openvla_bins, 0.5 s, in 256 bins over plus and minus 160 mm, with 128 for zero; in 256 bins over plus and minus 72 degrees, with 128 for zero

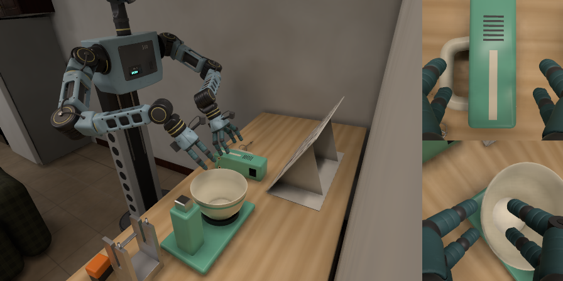R -15 68 828, 63 72 31, 26 18 -95, 30, tips 19 -23 131, 19 23 131, -19 23 131, -19 -24 131. L 82 20 1032, 49 86 15, -55 43 -72, 98, tips 19 57 131, 19 -57 131, -19 -57 131, -19 57 131. Base. Camera 625, -8 -88 -47

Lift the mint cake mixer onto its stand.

128 128 128 128 128 128 71 128 128 128 128 128 128 128 128 128 128 128 128 143 171 143 128 128 128 201 128 124 128 128 132 128 128 133 128 128 124 128 128 128 128
